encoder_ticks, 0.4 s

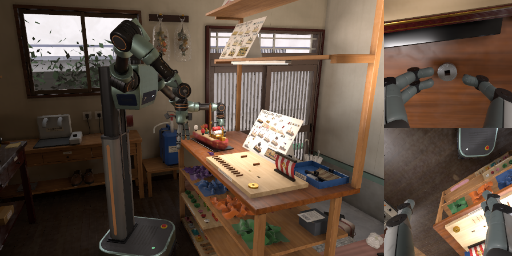R joints -28 137 122 116 -43 -58, 411 -361 243, 0 0 -100, 0 100 0, 126, tips 0 -75 146, 12 74 147, -12 74 147. L joints 26 37 56 33 -88 -82, 502 553 21, 0 0 -100, -46 89 -1, 48, tips 0 33 129, 12 -31 130, -12 -32 131. Torso joints 761. Base. Camera 689 -1515 593, -19 95 -24, 98 19 -1
1730,3602,3434,3369,1564,1392,126,0,-75,146,12,74,147,-12,74,147,2342,2472,2688,2428,1051,1112,48,0,33,129,12,-31,130,-12,-32,131,761,0,0,2048

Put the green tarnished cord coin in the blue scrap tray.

1730,3601,3434,3368,1564,1393,126,0,-75,146,12,74,147,-12,74,147,2268,2587,2875,2603,936,843,48,0,33,129,12,-31,130,-12,-32,131,761,0,0,2048
